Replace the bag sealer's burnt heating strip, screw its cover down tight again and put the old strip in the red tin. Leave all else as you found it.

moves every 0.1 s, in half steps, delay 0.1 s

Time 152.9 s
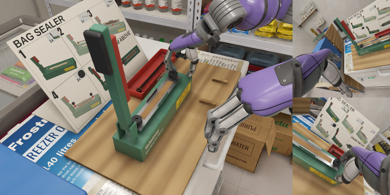C541 R521612408499600500413500550039t516522624i525580626m506573625r490541566e606578438 L536570309500600500599500487096t515512623i521394624m504394625r487393622e562563243

R443502496i500498500e458494473
R469502468e470492479
R477498460
R474498464t508502501i500501500
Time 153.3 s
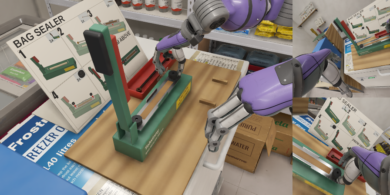C541 R512613409501600500413501550039t507517624i524571625m506572625r490541566e599578433 L537570309500600500599500487096t515512623i521394624m504394625r487393622e562563243

R500500482t511508500
R535502503t509512500
R536500510t505508499
Rt500502500
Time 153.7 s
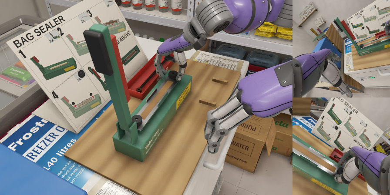C541 R513613405500600500413500550036t517521624i524572625m506572625r490541566e598578433 L536570309500600500599500487096t515512623i521394624m504394625r487393622e562563243

Rt497499500
Rt497497500
Rt498498500
R497500495
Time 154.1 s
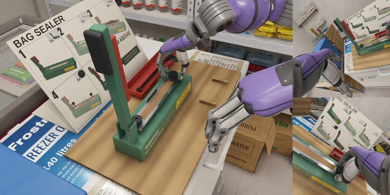C541 R515613406500600500413500550035t516522624i524572625m506572625r490541566e600578434 L536570309500600500599500487096t515512623i521394624m504394625r487393622e562563243

R496500486
R502500481
R513500481
R520500504
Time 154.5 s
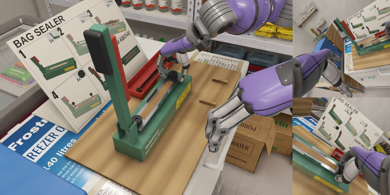C541 R515613403500600500413500550035t515522624i524572625m506572625r490541566e598578433 L536570309500600500599500487096t515512623i521394624m504394625r487393622e562563243

R526500527
R535500536m500495499
R534502535e537496522
R488500535i498492499m500499500e509494505
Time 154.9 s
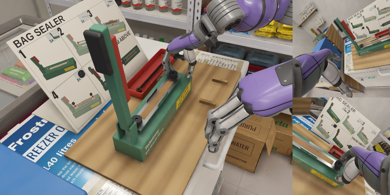C541 R521613408500600500413500550039t515522624i525579626m506572625r490541566e604579436 L536570309500600500599500487096t515512623i521394624m504394625r487393622e562563243

R439498529i499492499m500501500
R445502497i500498500m500501500
R475502465i500501500
R478498457t501500500
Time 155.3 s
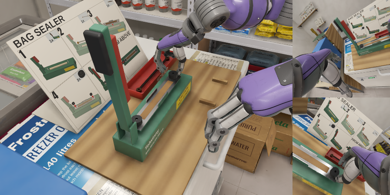C541 R513613410501600500413501550036t511521624i524571625m506572625r490541566e601578434 L536570309500600500599500487096t515512623i521394624m504394625r487393622e562563243

R472498460t507501500
R510500460t509506500
R556502469t507509500e527494520
R555500503t502504500e537496527
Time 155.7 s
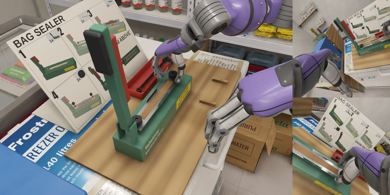C541 R513613402500600500413500550037t516520624i523572625m506572625r490541566e596578431 L536570309500600500599500487096t515512623i521394624m504394625r487393622e562563243

R528498535t499501500
R528502544t498499500m499490498
R532502540i499495500m499492498
R489502538i498491500m500498500
